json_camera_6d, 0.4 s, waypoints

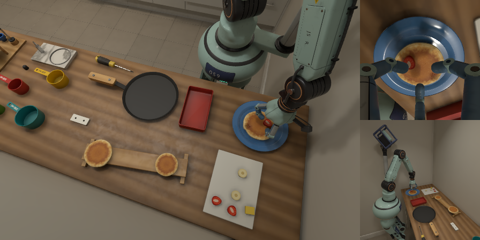R 330 14 702, 4 40 92, -97 22 -5, 44, tips 0 -30 132, 26 15 133, -26 15 132. Base. Camera 723, -4 -40 -92
{"arm": {"position": [0.330, 0.014, 0.702], "rotation": [0.219, 0.890, -0.400, -0.975, 0.217, -0.051], "gripper": 0.044, "thumb": [0.000, -0.030, 0.132], "index": [0.026, 0.015, 0.133], "middle": [-0.026, 0.015, 0.132]}, "base": [0.000, 0.000, 0.000]}

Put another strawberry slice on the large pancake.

{"arm": {"position": [0.246, 0.102, 0.635], "rotation": [0.356, 0.850, -0.387, -0.934, 0.339, -0.115], "gripper": 0.044, "thumb": [0.000, -0.030, 0.132], "index": [0.026, 0.015, 0.133], "middle": [-0.026, 0.015, 0.132]}, "base": [0.000, 0.000, 0.000]}
